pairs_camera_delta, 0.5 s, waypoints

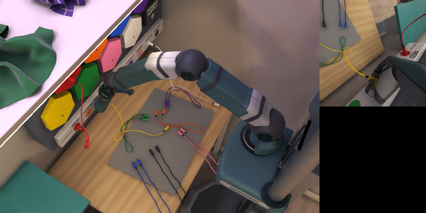R -248 -26 1453, -14 -18 97, -50 86 8, 1, tips 19 35 106, 19 57 107, 6 45 63. Base. Camera 1493, 1 -55 -83

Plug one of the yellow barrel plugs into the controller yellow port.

position x=-2 y=-1 z=-10 rotation rx=+0.1 ry=+0.2 rz=+0.1 grip=-1 thumb thumb_x=+0 thumb_y=+7 thumb_z=-3 index index_x=+1 index_y=-7 index_z=-4 middle middle_x=+0 middle_y=+0 middle_z=-1 | base forward=+0 left=+0 turn_left=+0.0
